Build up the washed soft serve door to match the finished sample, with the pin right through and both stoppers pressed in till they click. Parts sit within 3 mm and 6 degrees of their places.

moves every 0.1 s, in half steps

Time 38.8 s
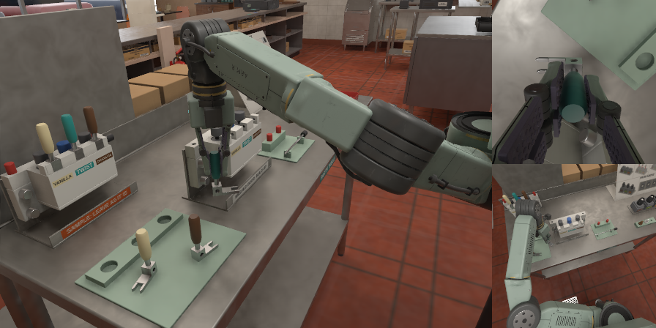C528 R485583410499600499403499476019e544546347

R548482526501424497500e498508496
R550482525502424499500e500504496
R548480526500424500500e504496498
R550478527500422500500e503494501
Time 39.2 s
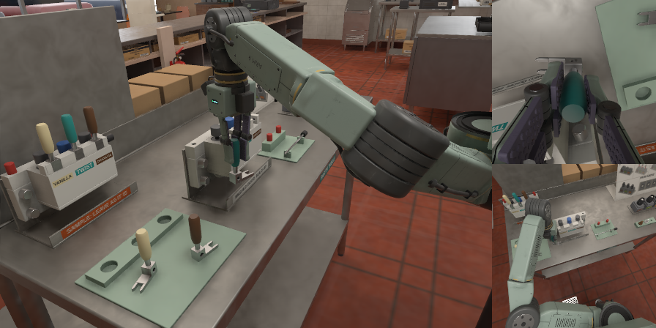C528 R495579416499600500431499428019e545546346

R549480528499426498500e502494504
R545480530499426498500e501492506
R541480531502424499500e498492510
R540480532502424499500e497492512
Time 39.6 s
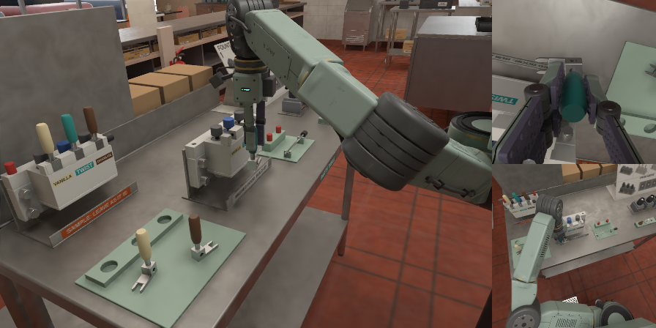C528 R505575422500600500478500402019e545545347

R535480532500426500500e492494517
R530480535500424500500e492490521
R523480535500424500500e491488524
R520478537502424499500e490486527
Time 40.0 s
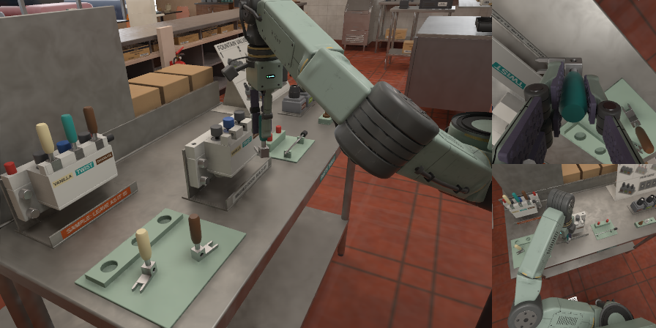C528 R511571430500600500533500406019e543543351

R516478539502424499500e488488530
R512480539500426500500e489486534
R505480539500430500500e499476536
R502482537500436500500e498478534
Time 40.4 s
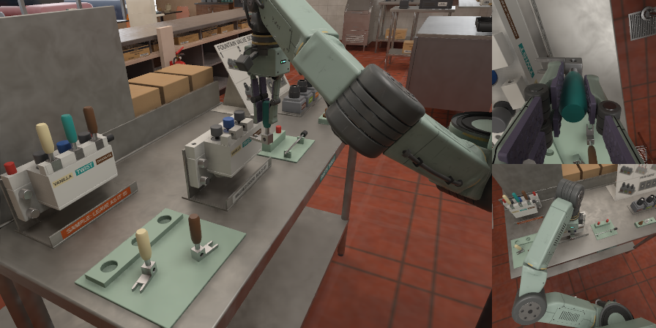C528 R513566438500600500576500435019e542539358

R500486529502452499500e490496527
R498492519503468501500e489502519
R497496508500486500500
R499498503500496500500
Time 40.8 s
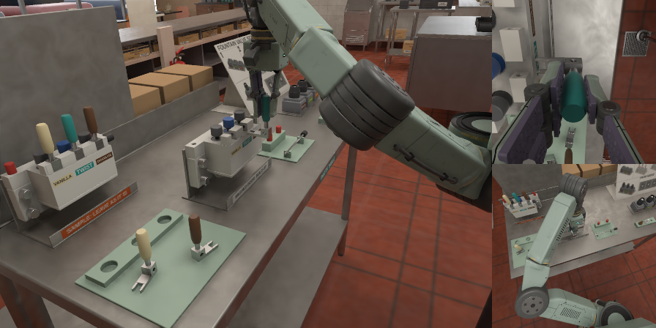C528 R512565441500600500587500451019e540538362

hold
hold
R493498503
R484498508
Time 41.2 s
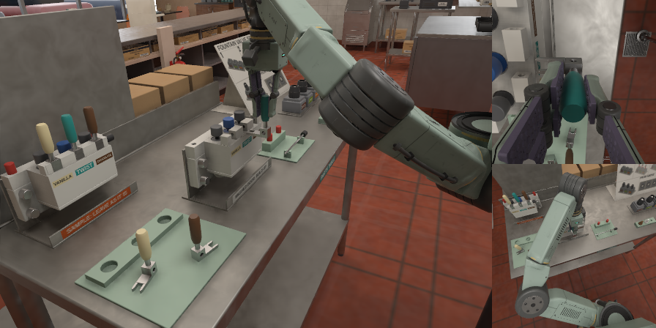C528 R511565442500600500587500452019e540538363

R477498513
R474500515
R466500518
R461500521
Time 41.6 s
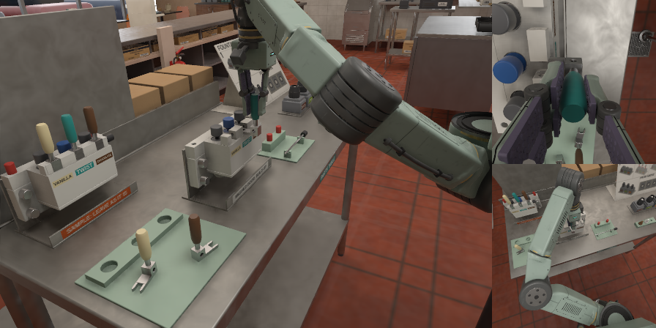C528 R505565445501600500587500451019e538538368

R460498523
R464500522
R472502515
R482504509
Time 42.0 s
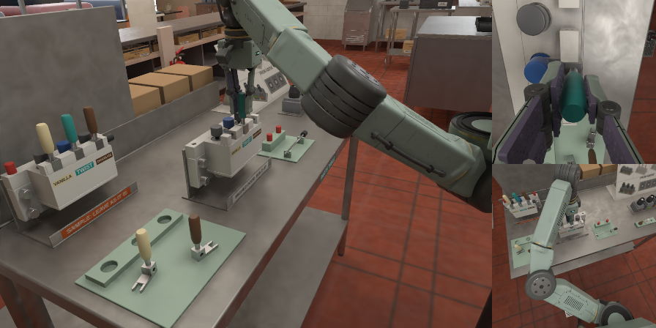C528 R498565449500600500587500451019e536539374

hold
R498500501
hold
hold
R500502500500500500525
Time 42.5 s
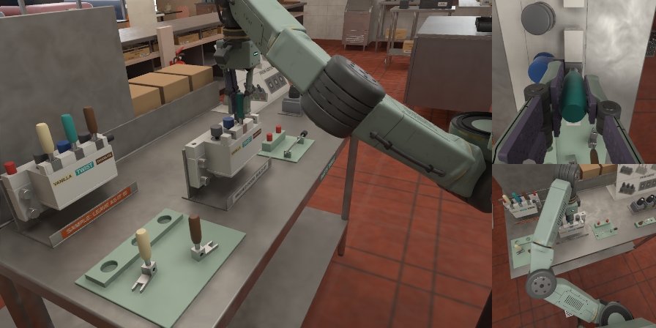C528 R498565449500600500587500451019e536539375

hold
hold
hold
hold
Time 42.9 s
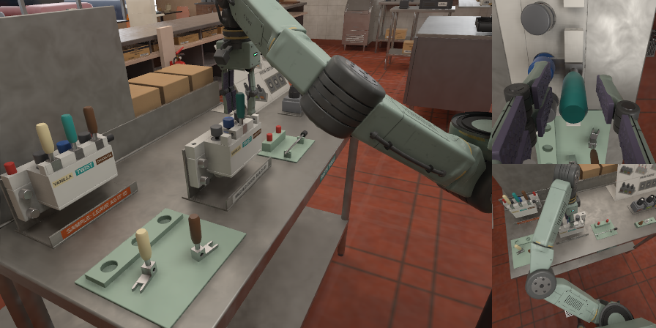C528 R498565449500600500587500451044e535539375

hold
R497500495
R491500485
R481498465
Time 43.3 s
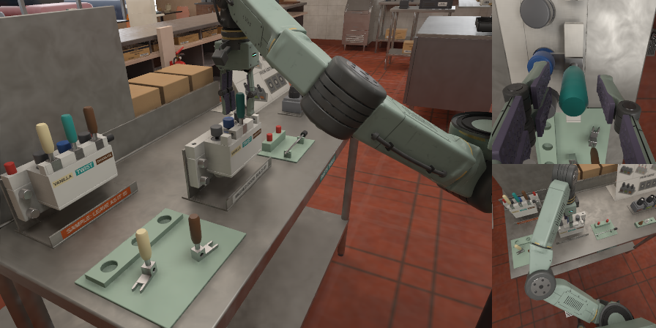C528 R497565447500600500587500451044e536539374

R470498446500502500500
R460498430498510501500
R453498425498522501500
R450502417496536502500
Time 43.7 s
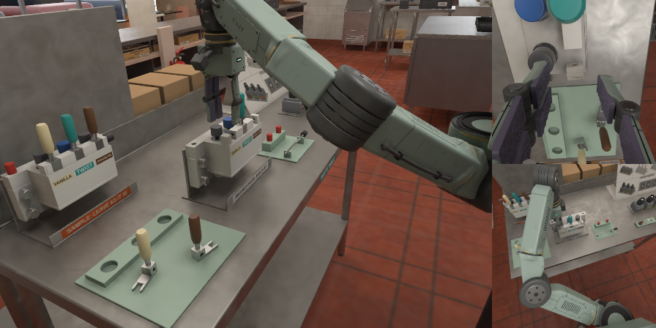C528 R488565433500600500582500442044e537541367

R448512409495548504500
R448520403495556504500
R449526400495560504500
R450532402494562507500
